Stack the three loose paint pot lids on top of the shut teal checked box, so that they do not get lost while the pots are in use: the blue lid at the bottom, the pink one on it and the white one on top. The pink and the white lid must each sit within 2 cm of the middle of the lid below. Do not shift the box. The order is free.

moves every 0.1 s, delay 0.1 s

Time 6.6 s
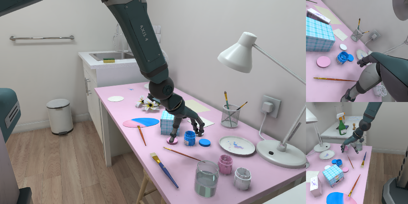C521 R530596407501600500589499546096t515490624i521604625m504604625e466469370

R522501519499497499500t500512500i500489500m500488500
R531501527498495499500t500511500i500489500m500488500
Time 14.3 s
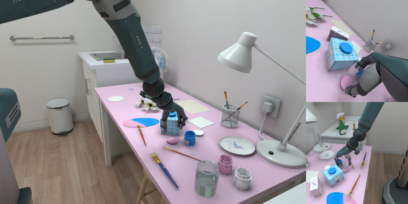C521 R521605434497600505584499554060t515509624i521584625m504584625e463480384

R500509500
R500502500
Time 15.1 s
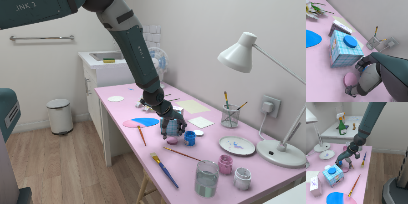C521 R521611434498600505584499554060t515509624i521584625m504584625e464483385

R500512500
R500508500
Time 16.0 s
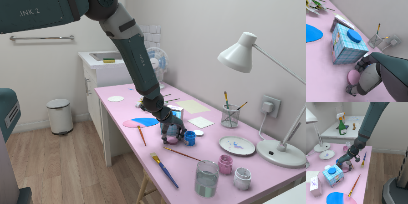C521 R521616434498600505584499554053t515513624i521580625m504581625e465488386

Rt500504500i500495500m500495500
Rt500504500i500495500m500495500
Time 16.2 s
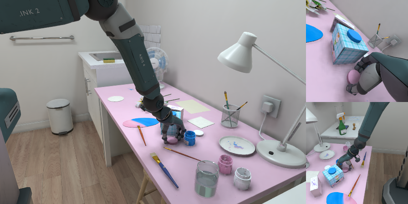C521 R521616434498600505584499554047t515515624i521577625m504577625e465488386

Rt500504500i500495500m500495500
Rt500499500i500499500m501500500
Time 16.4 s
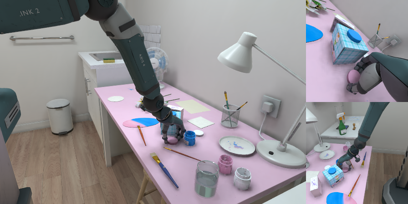C521 R521616434498600505584499554044t515516624i521575625m504575625e465488386

Rt500505500i500498500m500499500
Rt501511498i500495499m500498499
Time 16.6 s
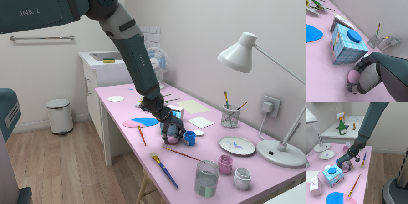C521 R521616434498600505584499554043t515516625i521574626m504574625e465488386

Rt501515498i500493499m500496499
Rt501513498
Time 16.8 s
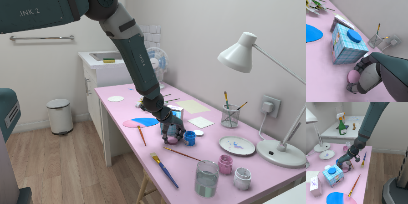C521 R521616434498600505584499554041t515518624i521574625m504575625e465488386

R500495500t500513498i499491498m500493499
R500487500
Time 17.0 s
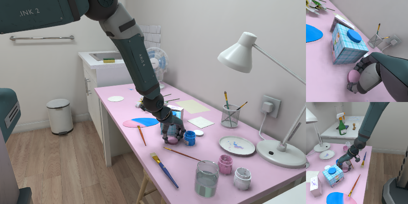C521 R521616434498600505584499554041t516519624i521574626m504575625e465488386

R500475500
R499462501
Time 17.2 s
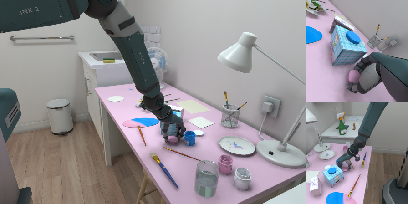C521 R521614434498600505584499554040t515518624i521573625m504574626e464486385

R499452504
R500448510500499500500
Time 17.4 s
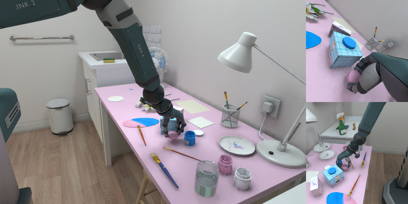C521 R521606434498600506584499554040t515518624i521573625m503574626e463479384

R500456521500497500500
R499471536500495500500
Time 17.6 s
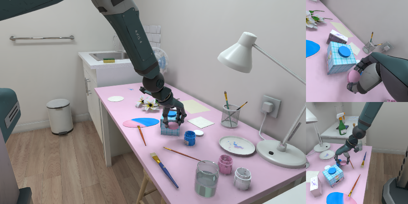C521 R521595436498600506584499555040t515518624i521573625m503574626e459472383

R499485545500494500500
R499495544500494500500
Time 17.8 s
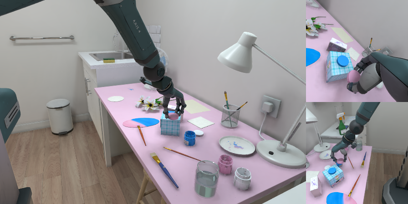C521 R521588443498600506582498558040t515518624i521573625m503574626e457469384

R499500535500496500500
R499503524500497500500
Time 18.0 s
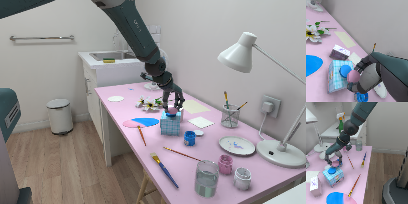C521 R521587454497600505579499562040t515518624i521573625m503574626e456474388

R499503514
hold
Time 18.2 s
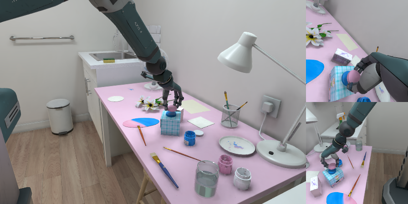C521 R521587457497600505578499563040t515518624i521573625m503574626e456475389

hold
hold
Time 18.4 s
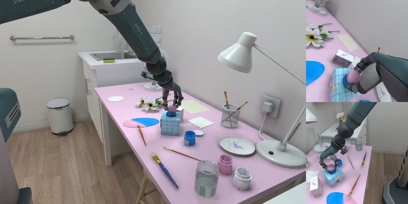C521 R521588459497600505577499563040t515518624i521573625m503574626e456476390

R500506501
R500512501
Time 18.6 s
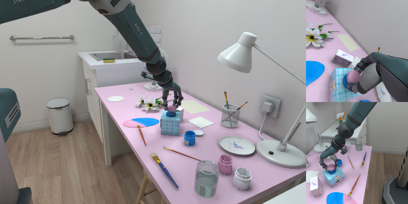C521 R521588459497600505577499563040t515518624i521573625m503574626e456476390

R499513500
R500509500
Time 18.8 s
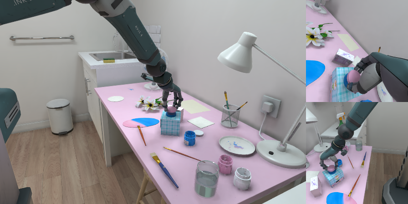C521 R521590459497600505577499563040t515518624i521573625m503574626e456478391

R500505500
hold
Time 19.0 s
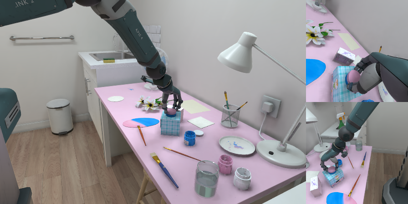C521 R521592459497600505577499563040t515518624i521573625m503574626e456479391

hold
hold
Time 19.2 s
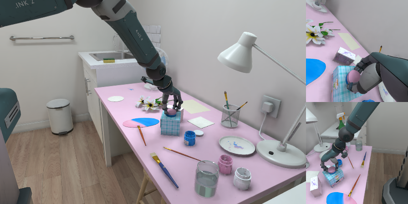C521 R521593459497600506577499563040t515518624i521573625m503574626e457480391

Rt500507499i500496499m501497499
R500499500t500499500i500499500m500499500
Rt500498500i500502500m500502500
R500498500t500497500i500504500m500504500
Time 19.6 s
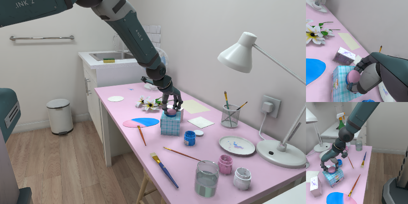C521 R521593459497600505577499563042t515517624i521573625m504574626e457479391

R501491500t500492500i500511500m500511500
R505483498
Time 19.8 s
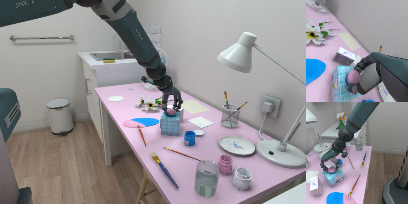C521 R521593459497600505577499563045t515515624i521575625m504576626e457479391

R521481494499502499500t500495500m500505500
R539485490498503499500t500499500
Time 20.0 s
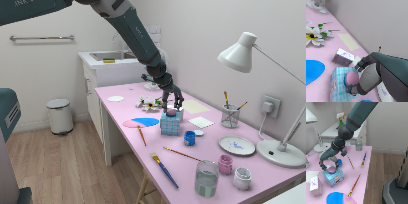C521 R522588458497600505578499563060t515509625i521583625m504584626e457477389

R550496487498503499500
R553507486498503498500
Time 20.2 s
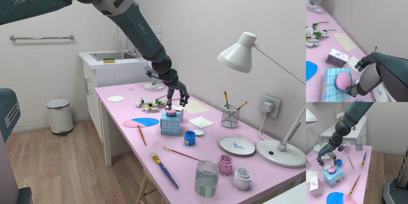C521 R529586457498600504579499562061t515509624i521584625m504585626e459478388

R547523487498503498500
R539535489
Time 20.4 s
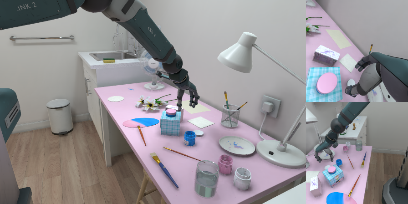C521 R543588453499600502580499559060t515509624i521584625m504584626e465490386

R527542492499501498500
R515542495
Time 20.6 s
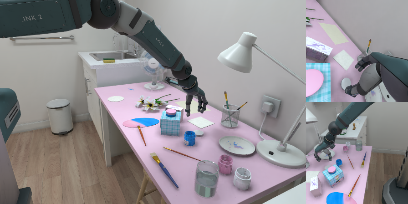C521 R548594451500600501581500558060t515509625i521584625m504584626e467496386

R506533497
R502522499
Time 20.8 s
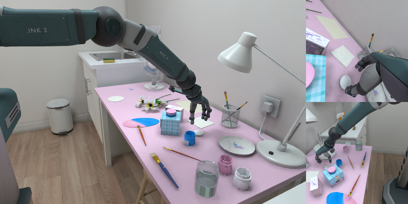C521 R552603450500600500581499558060t515509625i521584625m504584626e469506386

R501511500
R500504500500500500500
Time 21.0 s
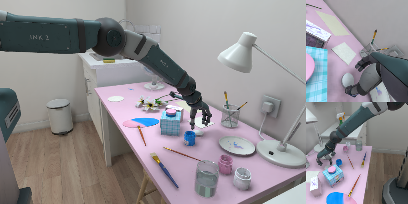C521 R553608450501600500581499558060t515509625i521584625m504584626e469512386

hold
hold
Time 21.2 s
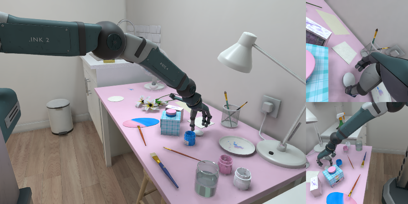C521 R553609450501600500581499558060t515509625i521584625m504584626e469512386

R500505500
R500510500
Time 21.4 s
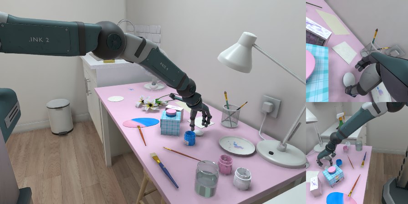C521 R553609450501600500581499558060t515509625i521584625m504584626e469512386

R500514500
R500515500
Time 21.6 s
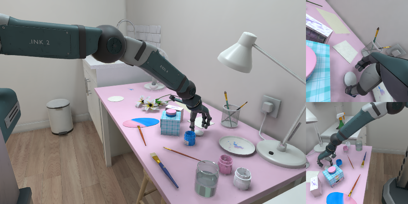C521 R553611450501600500581499558060t515509625i521584625m504584626e469514386

R500512500
R500508500
